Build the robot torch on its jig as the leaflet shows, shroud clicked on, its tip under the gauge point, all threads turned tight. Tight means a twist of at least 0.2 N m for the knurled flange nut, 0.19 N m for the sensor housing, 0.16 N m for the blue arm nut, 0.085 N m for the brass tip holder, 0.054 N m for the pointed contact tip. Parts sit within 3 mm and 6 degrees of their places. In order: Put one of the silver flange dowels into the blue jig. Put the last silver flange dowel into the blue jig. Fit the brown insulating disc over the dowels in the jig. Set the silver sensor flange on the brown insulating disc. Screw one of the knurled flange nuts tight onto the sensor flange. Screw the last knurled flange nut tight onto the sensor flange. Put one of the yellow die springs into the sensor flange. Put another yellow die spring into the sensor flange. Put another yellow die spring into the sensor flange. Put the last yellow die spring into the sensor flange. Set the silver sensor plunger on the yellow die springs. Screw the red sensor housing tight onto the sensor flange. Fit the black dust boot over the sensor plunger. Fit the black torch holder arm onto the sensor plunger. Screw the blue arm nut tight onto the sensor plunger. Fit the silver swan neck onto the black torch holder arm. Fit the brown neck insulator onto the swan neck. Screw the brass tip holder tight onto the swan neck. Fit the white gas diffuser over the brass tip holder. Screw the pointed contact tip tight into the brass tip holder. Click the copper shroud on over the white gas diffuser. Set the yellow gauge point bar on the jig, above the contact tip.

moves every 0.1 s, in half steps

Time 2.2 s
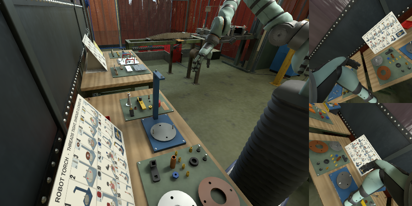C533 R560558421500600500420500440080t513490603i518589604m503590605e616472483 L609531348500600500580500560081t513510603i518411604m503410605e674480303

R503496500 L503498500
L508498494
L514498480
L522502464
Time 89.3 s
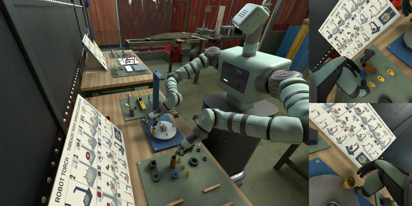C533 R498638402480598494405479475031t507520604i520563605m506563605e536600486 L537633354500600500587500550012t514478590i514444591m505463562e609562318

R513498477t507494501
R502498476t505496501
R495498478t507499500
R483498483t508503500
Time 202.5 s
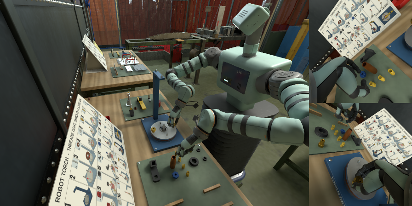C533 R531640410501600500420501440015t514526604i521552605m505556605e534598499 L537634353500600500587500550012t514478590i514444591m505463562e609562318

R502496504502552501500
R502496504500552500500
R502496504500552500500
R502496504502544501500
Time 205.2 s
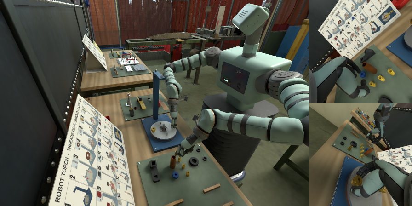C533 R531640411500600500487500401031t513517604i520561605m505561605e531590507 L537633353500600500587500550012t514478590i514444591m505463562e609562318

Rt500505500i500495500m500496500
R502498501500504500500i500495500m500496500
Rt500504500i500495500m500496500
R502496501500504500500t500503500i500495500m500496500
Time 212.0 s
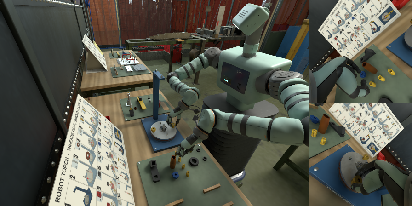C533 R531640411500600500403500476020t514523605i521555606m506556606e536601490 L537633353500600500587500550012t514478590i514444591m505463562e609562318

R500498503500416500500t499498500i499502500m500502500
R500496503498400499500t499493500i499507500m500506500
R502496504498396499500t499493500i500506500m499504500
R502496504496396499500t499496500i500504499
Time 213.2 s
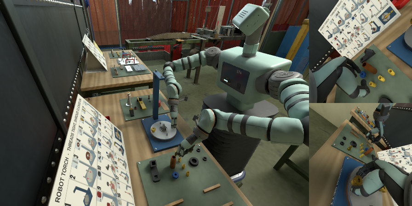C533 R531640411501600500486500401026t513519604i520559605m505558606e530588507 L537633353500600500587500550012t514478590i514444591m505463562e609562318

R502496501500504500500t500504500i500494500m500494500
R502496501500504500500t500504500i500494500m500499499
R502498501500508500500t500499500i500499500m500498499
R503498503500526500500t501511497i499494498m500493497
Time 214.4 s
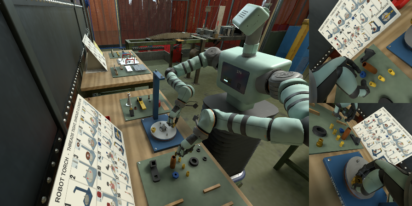C533 R531640411501600500419501442017t513524604i520554605m505553605e533597498 L537633353500600500587500550012t514478590i514444591m505463562e609562318

R503496503502552501500
R503496503500552500500
R504496501500548500500
R503496500502530501500
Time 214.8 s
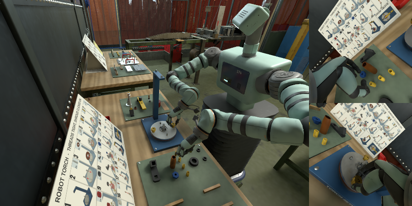C533 R531640411501600500403501477017t513524604i520554605m506553605e535600489 L537634353500600500587500550012t514478590i514444591m505463562e609562318

hold
hold
hold
hold
R503496503500496500500t503522492i499488496m499489496
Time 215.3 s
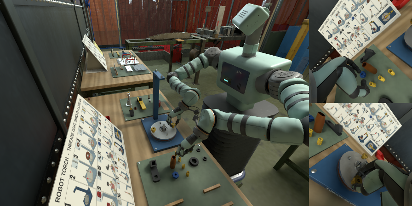C533 R531640411500600500402500482017t513524604i520554605m506553605e535600488 L537633353500600500587500550012t514478590i514444591m505463562e609562318

R503496503498494499500t501508498i500496499m500496499
R503496503498492499500t500499500i500501500m500501500
R502496501500484500500t500499500i499501500
R502498501500450500500t500498500i499501500m500501500
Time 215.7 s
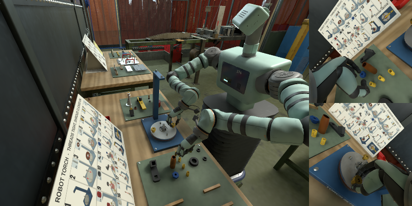C533 R531640411501600500403501476020t513523604i520556606m506555606e535599490 L537634353500600500587500550012t514478590i514444591m505463562e609562318

R503498503500414500500t500498500i499502500m500502500
R503496503498400499500t499495500i500505500m500506500
R502496501498396499500i500506499m500506499
R500496503498396499500t500497500m500505499
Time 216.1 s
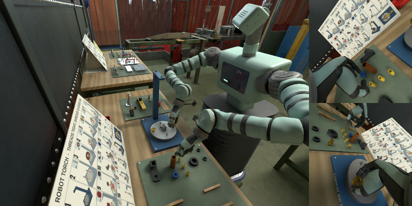C533 R531640411501600501444502417029t513518604i520560605m506560606e531593503 L537633353500600500587500550012t514478590i514444591m505463562e609562318

R500496503497404497500i500501500m500501500
R499494502496442499500e490468510
R497494500497480500500
hold
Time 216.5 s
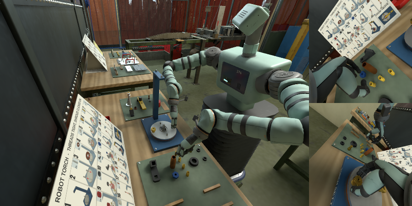C533 R531640411500600500487500401031t513517604i520562605m506562605e529586507 L537634353500600500587500550012t514478590i514444591m505463562e609562318

hold
R503498503498502499500t500503500i500497500m500497500
R503498503498504499500t500505500i500495500m500494500
R502496501500506500500i500495500
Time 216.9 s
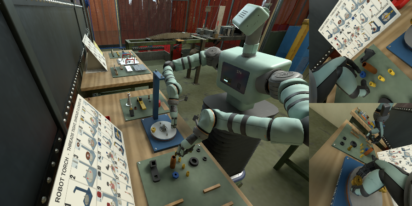C533 R531640411501600500486500401029t513519604i520560605m506560606e529587507 L537633353500600500587500550012t514478590i514444591m505463562e609562318

Rt500504500i500495500m500494500
R502496501500504500500t500503500i500495500m500499499
R502498501500508500500t500499500i500499500m500498499
R503498503500524500500t501510497i499495498m499494497
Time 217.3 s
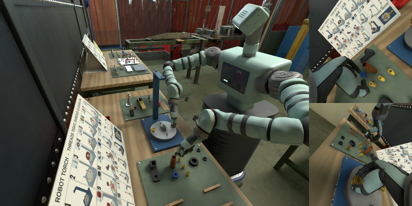C533 R531640411501600500481500402021t513522605i520555606m506556605e530587507 L537634353500600500587500550012t514478590i514444591m505463562e609562318

R503498503502542501500t502521493i499490497m499489496
R502498501502552501500t503522492i499489496m499488495
R502496501500554500500t503523491i498488496m500488495
R502496501500552500500t504526490i498487496m500487495
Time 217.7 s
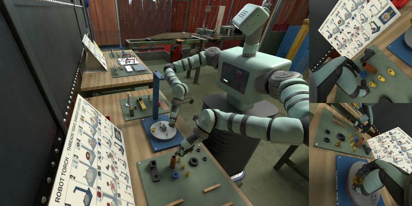C533 R531640411501600500452501412017t512524604i520554605m505554605e531591504 L537633353500600500587500550012t514478590i514444591m505463562e609562318

R502496501500552500500t504527489i498486495
R502496501500552500500
R503496503502552501500m499487494
R503496503502552501500
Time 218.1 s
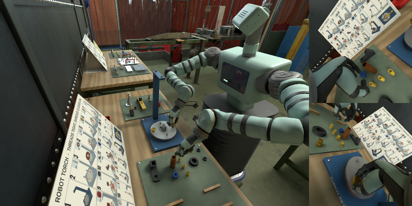C533 R531640411501600500418501442016t512525604i521554605m506554605e532595498 L537633353500600500587500550012t514478590i514444591m505463562e609562318

R502496501502552501500
R502496501502552501500
R502496501502548501500
R502496501502528501500
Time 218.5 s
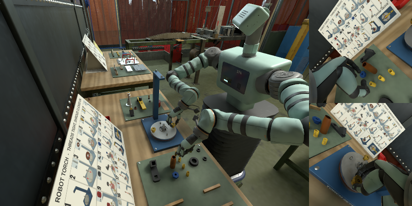C533 R531640411501600500403501477016t512525604i521554605m505554605e535599489 L537633353500600500587500550012t514478590i514444591m505463562e609562318

R502496501500510500500t505527488i497486495
hold
hold
R502496501500496500500t504521492i498489496m500490496
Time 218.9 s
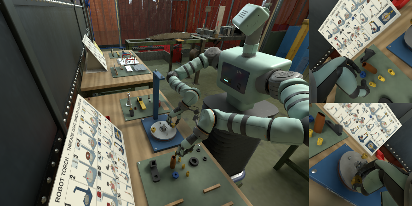C533 R531640411501600500402501482016t512525604i521554605m505554605e535599488 L537633353500600500587500550012t514478590i514444591m505463562e609562318

R502496501500494500500t501507498i499496499m500497499
R503496503500492500500t500499500i500501500m500501500
R503496503500482500500i500501500m500501500
R502498501500450500500t499498500i500501500m500501500
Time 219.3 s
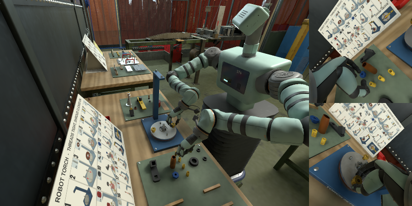C533 R531640411501600500403501476020t512523604i521556605m505555605e534599490 L537634353500600500587500550012t514478590i514444591m505463562e609562318

R502498501498416499500t499498500i500502500m500502500e481470564
R502496504498400499500t500494500i500505500m500505500
R502496504498396499500t500495500m500506500
R500498503498396499500t501497500i499503500m500504500
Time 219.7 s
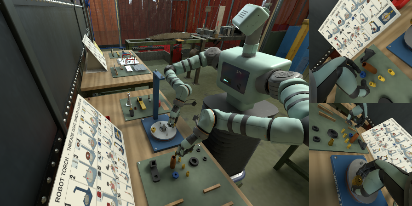C533 R531640411501600502445502417029t512518604i521560605m505560605e531592503 L537633353500600500587500550012t514478590i514444591m505463562e609562318

R502496501497404497500m500501500
R499494502496442499500
hold
R502496501
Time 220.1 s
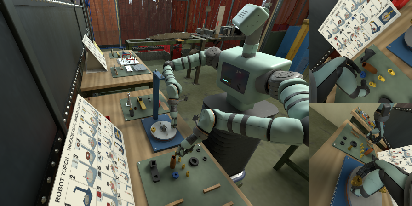C533 R531640411500600500487500401031t512518604i520561605m505561605e529586507 L537634353500600500587500550012t514478590i514444591m505463562e609562318

hold
Rt500502500i500497500m500497500
R502498501t500504500i500495500m500495500
R502498501500502500500i500495500
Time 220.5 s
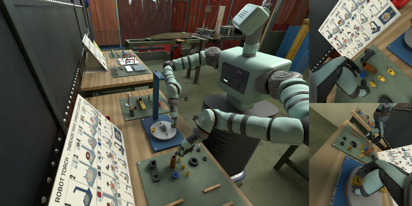C533 R531640411501600500486500401025t512520604i520558605m505558605e529586507 L537633353500600500587500550012t514478590i514444591m505463562e609562318

R502498501500504500500t500504501i500495500m500495500
R502498501500506500500i500495500m500495500
R502496501500506500500t500504500i500497500m501500500
R503498503500508500500t501505499i500497499m500497499
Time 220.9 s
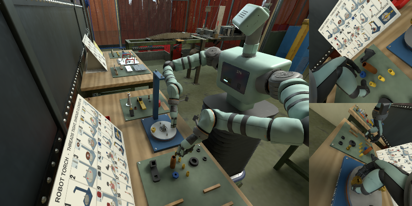C533 R531640411501600500483500401021t512522605i520555606m505556606e529587507 L537633353500600500587500550012t514478590i514444591m505463562e609562318

R503498503500524500500t502517494i499492497m500492496
R503498503500542500500t503526489i498487495m499486493
R502496501500550500500t504529488i497485495m499484493
R502496501500552500500t504528488i497485495
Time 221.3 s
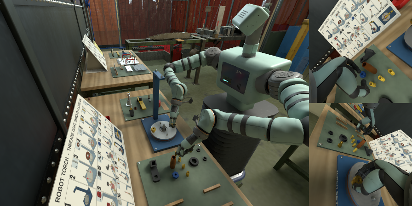C533 R531640411501600500452501412016t512525604i520553605m504555605e530590505 L537633353500600500587500550012t514478590i514444591m505463562e609562318

R502496501500554500500
R502496501502552501500
R502496501502552501500i498485494
R502496501502552501500
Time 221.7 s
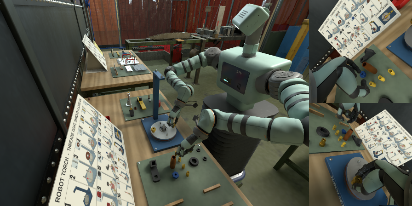C533 R531640411501600500422501438016t513525604i520553605m504554605e532594499 L537633353500600500587500550012t514478590i514444591m505463562e609562318

R502496501500552500500
R502496501500552500500
R503496503502552501500e507508457
R503496503502548501500
